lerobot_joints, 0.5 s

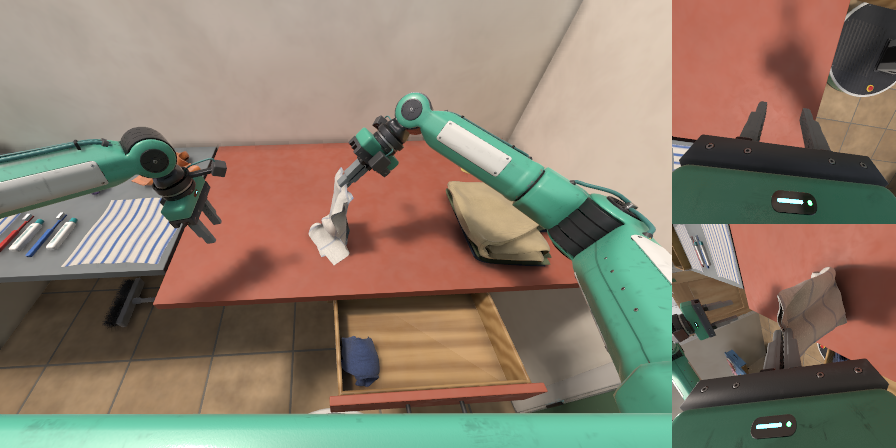R joints 72 29 -66 83 109 -76 34, 633 -20 1033, -18 68 -71, 17 -68 -71, 2. L joints 93 61 -98 112 95 -75 -37, 537 283 975, 2 -18 -98, -100 -6 -1, 46. Torso joints 654. Base. Head 0 48. Camera 135 1 1443, 67 0 -75, 0 -100 0
{"right_j1.pos": 71.5, "right_j2.pos": 28.5, "right_j3.pos": -65.7, "right_j4.pos": 83.2, "right_j5.pos": 108.6, "right_j6.pos": -76.2, "right_j7.pos": 34.3, "right_grip.pos": 2, "left_j1.pos": 92.8, "left_j2.pos": 61.2, "left_j3.pos": -98.4, "left_j4.pos": 112.0, "left_j5.pos": 94.7, "left_j6.pos": -75.4, "left_j7.pos": -37.1, "left_grip.pos": 42, "t1.pos": 654.4, "forward.pos": 0.0, "left.pos": 0.0, "turn_left.pos": 0.0, "pan.pos": -0.1, "tilt.pos": 48.1}

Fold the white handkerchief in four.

{"right_j1.pos": 68.6, "right_j2.pos": 32.0, "right_j3.pos": -66.0, "right_j4.pos": 80.9, "right_j5.pos": 109.6, "right_j6.pos": -76.6, "right_j7.pos": 27.2, "right_grip.pos": 0, "left_j1.pos": 92.7, "left_j2.pos": 61.2, "left_j3.pos": -98.4, "left_j4.pos": 111.9, "left_j5.pos": 94.6, "left_j6.pos": -75.3, "left_j7.pos": -37.1, "left_grip.pos": 42, "t1.pos": 655.3, "forward.pos": 0.0, "left.pos": 0.0, "turn_left.pos": 0.0, "pan.pos": -0.2, "tilt.pos": 48.1}
